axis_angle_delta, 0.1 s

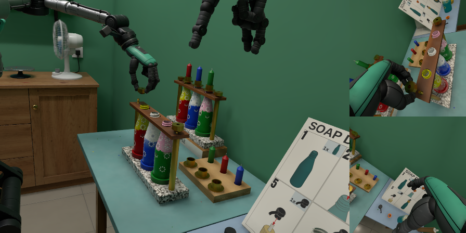R 472 -302 419, 0 1 -100, 100 0 0, 96, tips 15 -12 123, 24 105 124, 6 106 125, -10 40 66, -21 39 59. L 499 137 241, 1 0 -100, -71 71 0, 21, tips 15 -29 124, 23 -66 125, 6 -65 124, -10 -42 56, -22 -42 51. Base. Camera 184 -679 435, 46 83 -31, 89 -45 9

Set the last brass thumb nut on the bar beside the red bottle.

right position: 0.0 0.0 0.0; thumb: 0.0 0.0 0.0; index: -0.1 0.0 0.0; middle: 0.0 0.0 0.0; ring: 0.0 0.0 -0.1; little: -0.1 0.0 0.1
left position: -0.1 0.1 -0.1; rotation: -0.61 -0.79 -0.07 0.3; gripper: 0.7; thumb: 0.1 -1.4 -0.4; index: -0.1 0.9 -0.2; middle: 0.0 0.6 -0.2; ring: 0.0 0.0 0.0; little: 0.1 0.1 0.0
base: 0.0 0.0 0.0
